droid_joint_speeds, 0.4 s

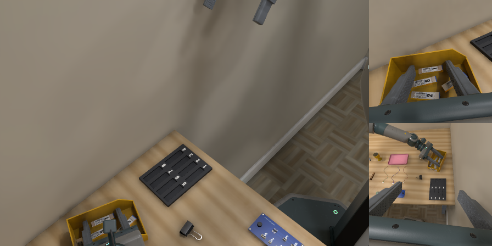R joints 163 30 -140 132 -29 17 3, 457 -19 423, 29 62 -73, 77 -60 -20, 128. L joints 82 58 -115 87 -18 21 -90, 701 302 25, 46 -68 -57, -82 -57 0, 70. Torso joints 789. Camera 438 650 835, 12 -64 -76, -98 -18 0

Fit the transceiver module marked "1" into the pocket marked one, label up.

[0.00, 0.00, 0.00, 0.00, 0.00, 0.00, 0.00, 0.00, 0.06, 0.03, -0.03, 0.04, -0.02, 0.01, 0.04, 0.64, 0.000]
